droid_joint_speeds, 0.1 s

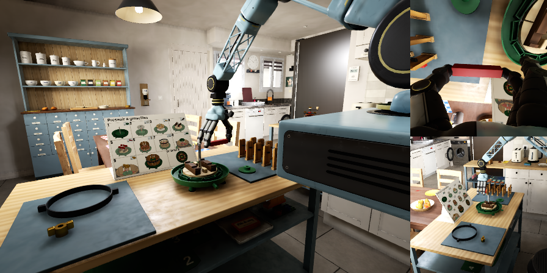R joints 22 51 12 86 -13 44 -94, 798 -182 137, 0 0 -100, 2 100 0, 103, tips 0 -67 176, 30 96 176, 0 59 178, -30 95 176. Torso joints 611. Camera 8 475 360, 79 -58 -19, -59 -81 -2

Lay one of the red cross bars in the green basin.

[-0.31, -0.19, -0.02, 0.43, 0.06, -0.24, 0.49, 0.42, 0.000, 0.000, 0.000, 0.000, 0.000, 0.000, 0.000, 0.000, 0.000, 0.000, 0.000, 0.000, 0.000]
